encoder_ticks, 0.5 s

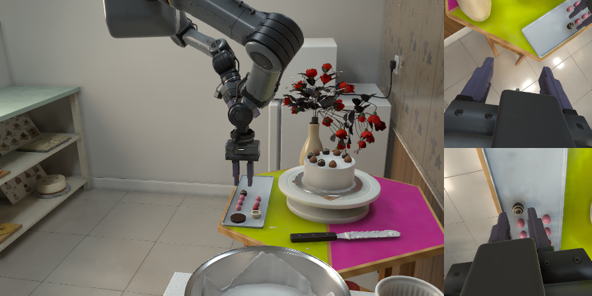R joints 62 31 -118 110 -55 -36 88, 259 -143 51, 0 0 -100, 97 -25 0, 29. L joints 6 60 -52 132 -30 -35 49, 299 110 183, 32 -53 -78, -85 -52 0, 70. Torso joints 644. Base. Camera 150 -1261 553, 4 94 -33, 100 -5 -3
2755,2405,704,3298,1418,1633,3045,29,2116,2729,1456,3551,1708,1649,2608,70,644,0,0,2048

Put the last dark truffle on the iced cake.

2732,2389,684,3244,1470,1638,3003,28,2116,2728,1455,3550,1709,1649,2607,70,644,0,0,2048
